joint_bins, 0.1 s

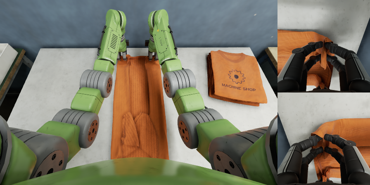R joints -11 33 36 35 135 126 -34, 656 -87 59, 6 0 -100, -100 -1 -6, 1, tips 19 -9 145, 18 7 144, -18 8 145, -18 -8 145. L joints -10 34 35 37 134 127 -35, 658 101 58, 6 0 -100, 100 1 6, 0, tips 18 8 145, 18 -8 145, -18 -8 145, -18 8 145. Torso joints 650. Base. Head 0 63. Camera 100 0 676, 45 0 -89, 0 -100 0

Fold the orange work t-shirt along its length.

127 117 140 133 122 136 123 0 128 128 128 128 128 128 128 128 128 128 128 128 127 118 140 133 122 137 123 0 128 128 128 128 128 128 128 128 128 128 128 128 128 128 128 128 128 128
